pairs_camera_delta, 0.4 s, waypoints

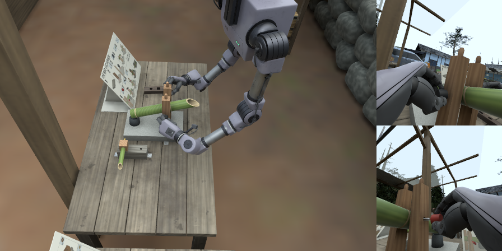R -107 -180 1650, -45 83 -32, -61 -55 -58, 15, tips 15 32 124, 22 62 125, 5 62 126, -12 43 56, -28 40 51. L -114 -37 1525, -23 -41 88, 84 37 39, 15, tips 14 -30 124, 22 -61 125, 5 -60 125, -12 -43 55, -28 -40 51. Base. Camera 1327, 5 -64 -76

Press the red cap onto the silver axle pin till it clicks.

R: position x=+2 y=+13 z=-10 rotation rx=-1.2 ry=+0.0 rz=-0.2 grip=-14 thumb thumb_x=+4 thumb_y=+31 thumb_z=-14 index index_x=-1 index_y=-17 index_z=-7 middle middle_x=+0 middle_y=-18 middle_z=-9 ring ring_x=+0 ring_y=+0 ring_z=+0 little little_x=+0 little_y=-1 little_z=+1 | L: position x=+0 y=+1 z=+1 rotation rx=+0.0 ry=+0.0 rz=-0.1 grip=-15 thumb thumb_x=+6 thumb_y=-42 thumb_z=-22 index index_x=-2 index_y=+22 index_z=-10 middle middle_x=+0 middle_y=+21 middle_z=-12 ring ring_x=+0 ring_y=+0 ring_z=+0 little little_x=+0 little_y=+0 little_z=+0 | base forward=+0 left=+0 turn_left=+0.0
